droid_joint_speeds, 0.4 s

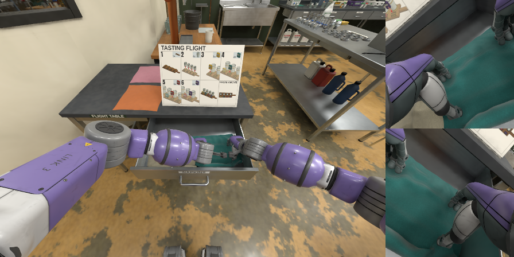R joints 59 48 -70 95 18 -48 62, 503 -205 731, 1 1 -100, 100 6 1, 69, tips 15 5 125, 21 89 125, 4 89 125, -13 89 121. L joints 87 8 -111 81 23 -68 105, 494 -47 731, 1 -1 -100, -100 -7 -1, 69, tips 15 -5 124, 21 -89 125, 4 -89 125, -13 -90 121. Torso joints 449. Base. Head 0 50. Camera 155 0 1330, 64 0 -76, 0 -100 0

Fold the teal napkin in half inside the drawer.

[0.01, 0.01, 0.01, 0.06, 0.02, -0.05, -0.01, 0.28, 0.000, 0.000, 0.000, 0.000, 0.000, 0.000, 0.000, 0.000, 0.000, 0.000, 0.000, 0.000, 0.03, 0.04, 0.02, 0.08, 0.01, -0.04, -0.01, 0.28, 0.000, 0.000, 0.000, 0.000, 0.000, 0.000, 0.000, 0.000, 0.000, 0.000, 0.000, 0.000, 0.000, 0.000, 0.000, 0.000, 0.00, 0.00]
